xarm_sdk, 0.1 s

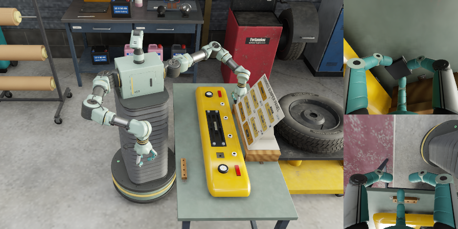R 554 -131 128, 0 0 -100, -71 70 0, 38, tips 0 -27 133, 23 14 133, -23 14 132. L 153 699 20, 0 0 -100, 15 99 0, 40, tips 0 23 131, 28 -12 134, -28 -12 133. Base. Camera 1612 -380 1382, -71 27 -65, 34 94 2
right.set_servo_cartesian([554.3, -131.3, 127.7, -180.0, -0.1, -134.5])
right.set_gripper_position(227)
right.move_thumb(0.0, -27.0, 132.6)
right.move_index(23.3, 13.6, 132.8)
right.move_middle(-23.3, 13.6, 132.4)
left.set_servo_cartesian([152.9, 698.7, 20.0, -180.0, 0.0, 171.4])
left.set_gripper_position(237)
left.move_thumb(0.0, 23.0, 130.9)
left.move_index(27.8, -12.0, 133.6)
left.move_middle(-27.7, -11.8, 133.4)
base.move(0.0, 0.0, 0.0)

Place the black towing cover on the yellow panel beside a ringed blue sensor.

right.set_servo_cartesian([554.2, -131.5, 127.7, -180.0, -0.1, -134.5])
right.set_gripper_position(228)
right.move_index(23.5, 13.7, 132.9)
right.move_middle(-23.4, 13.8, 132.3)
left.set_servo_cartesian([149.3, 680.4, 71.9, -179.9, 0.0, 171.2])
left.set_gripper_position(147)
left.move_thumb(0.0, 20.1, 129.7)
left.move_index(5.7, -8.0, 122.6)
left.move_middle(-5.7, -8.7, 122.4)
base.move(0.1, 0.1, 0.0)
